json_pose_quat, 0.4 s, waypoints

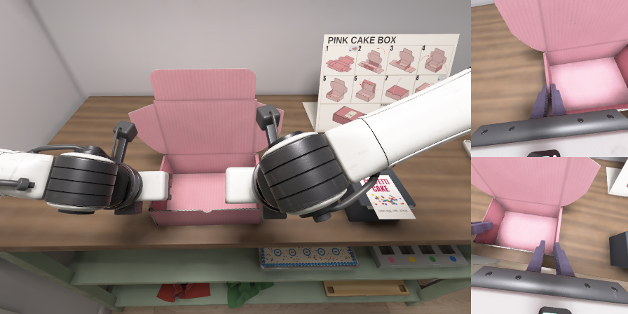R 409 -40 970, 51 8 -85, 5 -100 -6, 24. L 448 181 923, 55 1 -84, 3 -100 0, 10. Base. Head 0 46. Camera 150 0 1342, 70 0 -72, 0 -100 0
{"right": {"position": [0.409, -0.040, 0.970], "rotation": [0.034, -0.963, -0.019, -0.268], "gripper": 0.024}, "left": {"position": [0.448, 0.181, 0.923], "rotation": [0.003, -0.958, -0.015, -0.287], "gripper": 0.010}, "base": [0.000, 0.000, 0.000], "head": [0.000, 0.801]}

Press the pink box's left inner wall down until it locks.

{"right": {"position": [0.464, 0.064, 0.985], "rotation": [0.186, -0.967, -0.036, -0.169], "gripper": 0.000}, "left": {"position": [0.449, 0.182, 0.909], "rotation": [0.002, -0.959, -0.015, -0.283], "gripper": 0.007}}
